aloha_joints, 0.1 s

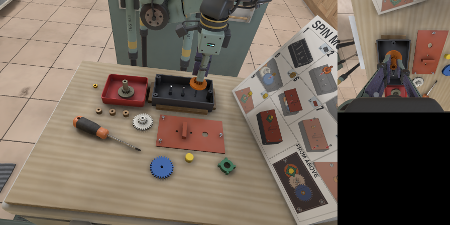R joints -93 107 62 115 61 106 55, 550 189 124, 0 0 -100, 100 6 0, 13. Torso joints 562. Base. Camera 1032 135 516, -63 -3 -78, -14 99 7
[-1.616, 1.873, 1.084, 2.012, 1.071, 1.848, 0.967, 0.11, 0.562, 0.000, 0.000, 0.000]

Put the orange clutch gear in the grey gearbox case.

[-1.616, 1.870, 1.086, 2.016, 1.074, 1.846, 0.966, 0.06, 0.562, 0.000, 0.000, 0.000]
